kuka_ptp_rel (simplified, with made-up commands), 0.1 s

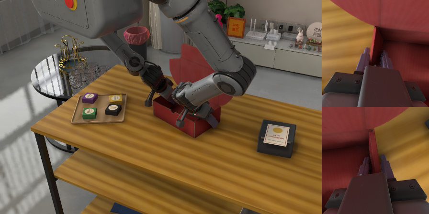R joints 28 26 -96 80 17 -66 77, 400 -135 26, 55 -20 -81, -5 -98 21, 27. L joints 35 24 -103 82 10 -64 84, 412 90 42, 58 10 -81, -6 -98 -17, 29. Torso joints 646. Base. Camera -628 -902 933, 59 60 -54, 69 -72 -4

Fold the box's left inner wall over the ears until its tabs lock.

R: GRIP(26.8)
L: GRIP(14.5)
